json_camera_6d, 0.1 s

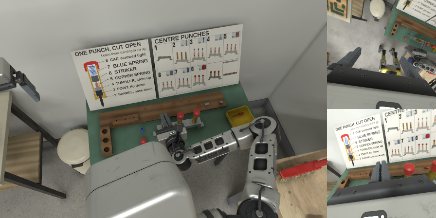R 2 31 947, -29 -70 65, 95 -26 14, 4. L -365 -15 555, 0 46 89, 95 -28 14, 110. Base. Camera 1024, 0 -46 -89
{"right": {"position": [0.002, 0.031, 0.947], "rotation": [-0.076, -0.662, -0.746, 0.955, -0.264, 0.137], "gripper": 0.004}, "left": {"position": [-0.365, -0.015, 0.555], "rotation": [-0.312, -0.842, 0.440, 0.950, -0.278, 0.142], "gripper": 0.110}, "base": [0.000, 0.000, 0.000]}

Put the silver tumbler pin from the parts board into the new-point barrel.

{"right": {"position": [0.003, 0.032, 0.947], "rotation": [-0.050, -0.593, -0.803, 0.955, -0.264, 0.136], "gripper": 0.000}, "left": {"position": [-0.365, -0.015, 0.554], "rotation": [-0.312, -0.842, 0.440, 0.950, -0.278, 0.142], "gripper": 0.110}, "base": [0.000, 0.000, 0.000]}
